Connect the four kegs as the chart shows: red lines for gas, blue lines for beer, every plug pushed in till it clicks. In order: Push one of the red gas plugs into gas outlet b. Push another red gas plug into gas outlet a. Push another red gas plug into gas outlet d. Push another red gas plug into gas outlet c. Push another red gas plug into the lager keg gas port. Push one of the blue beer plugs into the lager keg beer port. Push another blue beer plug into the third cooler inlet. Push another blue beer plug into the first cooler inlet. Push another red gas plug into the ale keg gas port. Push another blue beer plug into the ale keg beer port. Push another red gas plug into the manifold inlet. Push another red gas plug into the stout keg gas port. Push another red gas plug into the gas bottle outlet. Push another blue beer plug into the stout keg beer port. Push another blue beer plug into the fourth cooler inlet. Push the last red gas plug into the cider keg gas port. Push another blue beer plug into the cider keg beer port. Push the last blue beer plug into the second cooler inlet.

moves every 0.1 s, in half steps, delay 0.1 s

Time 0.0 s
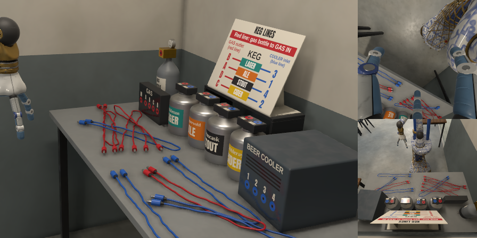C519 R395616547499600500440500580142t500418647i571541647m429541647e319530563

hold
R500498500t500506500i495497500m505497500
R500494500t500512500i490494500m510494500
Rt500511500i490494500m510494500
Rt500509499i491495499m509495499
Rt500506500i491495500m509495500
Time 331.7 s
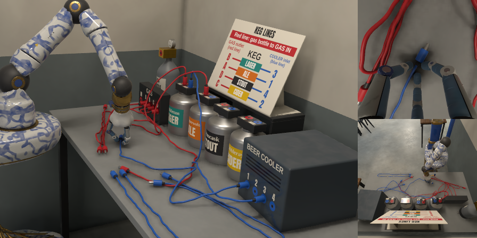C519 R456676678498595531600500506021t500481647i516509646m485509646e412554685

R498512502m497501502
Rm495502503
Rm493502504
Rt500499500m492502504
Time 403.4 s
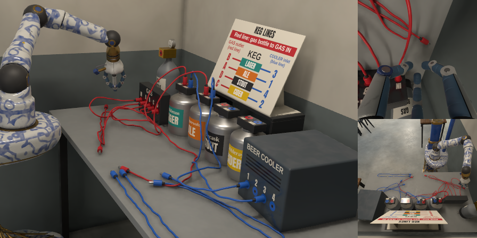C519 R436649774502594534495466594022t500481646i517509647m484509647e362567724

R479496502503588544500
R477498502501588545500
R475498503499588545500
R477502503497588544500e491506504
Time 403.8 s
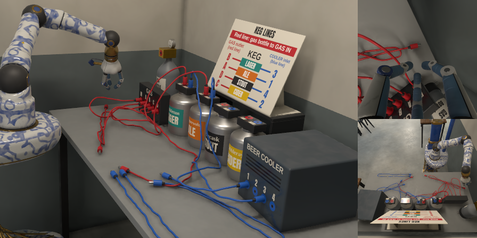C519 R432648774496593537554471579022t500481646i517509647m484509647e361567724

R477510502497584544500e493510507
R481522502497566536500
R490532500497544524500
R496534499500522512500
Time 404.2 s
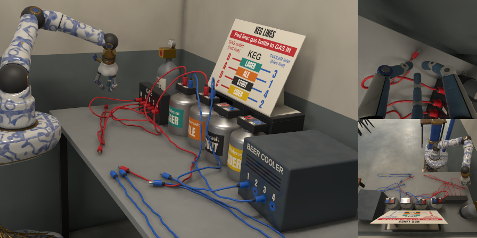C519 R427652775491592539595497531022t500481646i517509647m484509647e359569725

R498528500
R500516500
R500506498500500500500
R500500498
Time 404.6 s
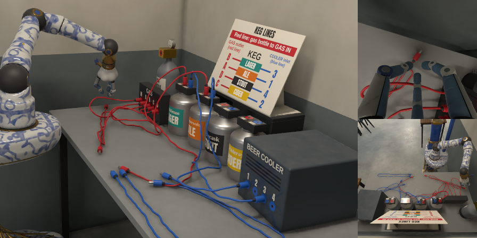C519 R427656775490591539597500525022t500481646i517509647m484509647e360571727

hold
R500500500
R502512500
R502526500
R502546500
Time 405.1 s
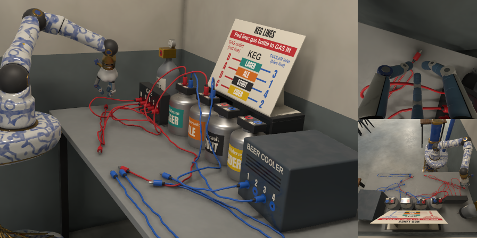C519 R427657775490591539597500525022t500481646i517509647m484509647e360572727

R502560498498500500500
R502562498e507536518
R502552498e505532515
R500540500
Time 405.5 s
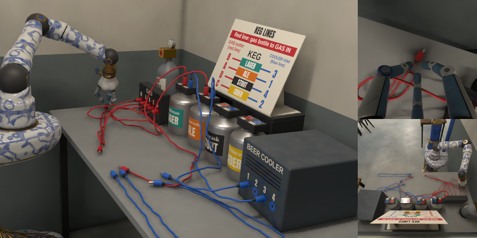C519 R428669775490592538597500525022t500481646i517509647m484510647e362577730

R500530500
R498524500
R498518500
R500514500m498499499
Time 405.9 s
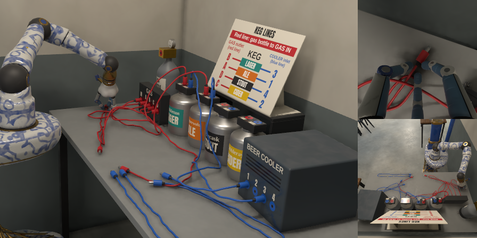C519 R428676775490592538597500525022t500481646i516510647m485510647e363581732

R498512502m496499500
R498510502m494499501
Rm493500502
Rm492499503
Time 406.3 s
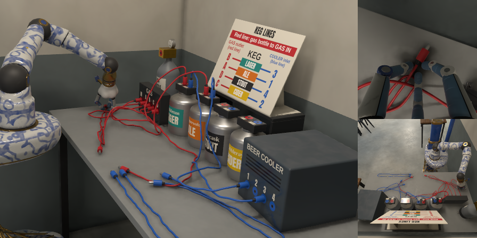C519 R428677774491592538597499525020t500481646i517510647m488510644e363582732

hold
Rt500502500i498499500m495499503
Rt500504500i496497500m499498502
Rt500504500i495497500
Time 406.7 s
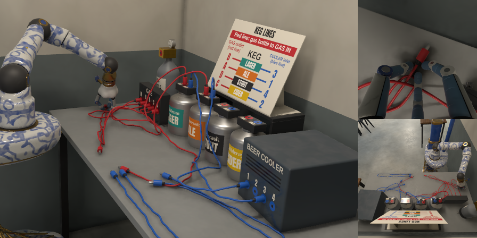C519 R428677774491592538597499525020t500481646i516510647m487510645e363582732

R497510504t500504501i495497500m500497502
Rt500504501i495497500m500497502
Rt500505500i495497500m500497502
Rt500506499i495497499m501496501
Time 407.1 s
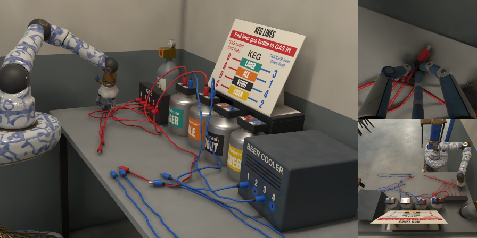C519 R428677774491592538597499525010t500486647i511507647m492508645e364582732

Rt500507499i494496499m501496501
Rt500501499i494495499m502496501
Rt500501499i493495498m502495500
Ri492494498m498498500
